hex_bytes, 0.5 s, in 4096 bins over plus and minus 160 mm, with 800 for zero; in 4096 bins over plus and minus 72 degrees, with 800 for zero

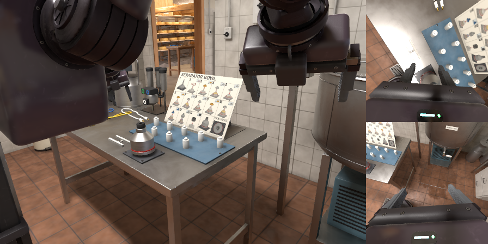R 169 96 379, 36 73 58, 89 -8 -45, 110. L -274 275 1067, 14 94 32, 96 -21 19, 60. Base. Camera 1250, -1 34 94, 100 4 0

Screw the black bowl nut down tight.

8008008008008008000008557D57F97EF8197DC751800800800
